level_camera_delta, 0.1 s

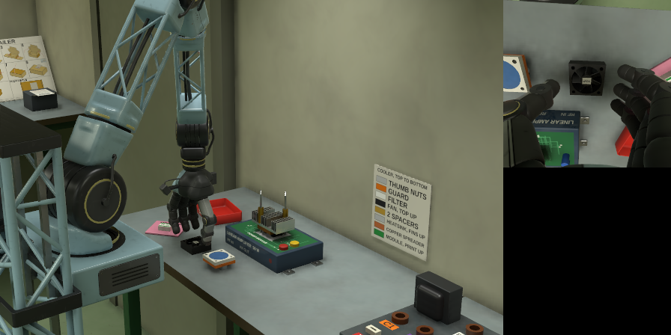R -153 843 1999, 0 100 1, -56 0 83, 82, tips 0 -54 176, 30 52 178, 0 51 178, -30 52 178. Camera 896, 0 32 95, 100 0 0

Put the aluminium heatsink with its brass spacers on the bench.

R510463499500500500521t500489500i500511500m500512500r500511500
